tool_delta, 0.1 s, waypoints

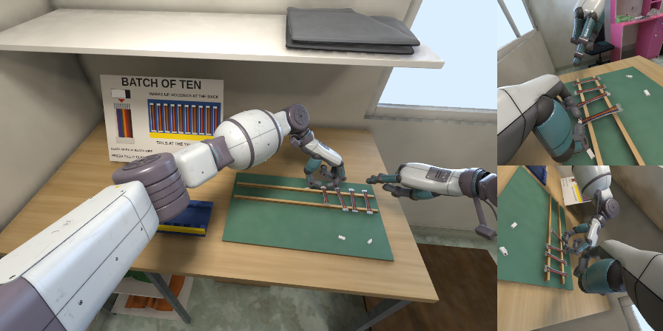R 429 539 426, 10 91 41, -80 -17 57, 0, tips 44 96 117, 40 136 150, 8 49 80. L 247 617 501, 3 93 -36, -100 4 3, 3, tips 24 -40 133, 27 -72 136, 9 -56 79. Base. Head 0 46. Camera 631, 0 72 70, 100 0 0

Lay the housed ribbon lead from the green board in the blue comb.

R500500500t500501501i500500500m500500500 L512539471501498500497t501495498i501505498m500500500 E501500
